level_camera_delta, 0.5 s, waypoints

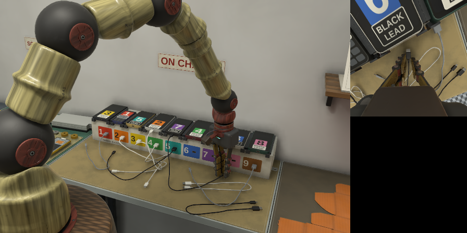R 190 650 1018, 9 99 8, 67 0 -74, 15. Base. Camera 682, 1 40 92, 100 -3 0

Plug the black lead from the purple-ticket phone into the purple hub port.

R460464520500449499485 B500500500
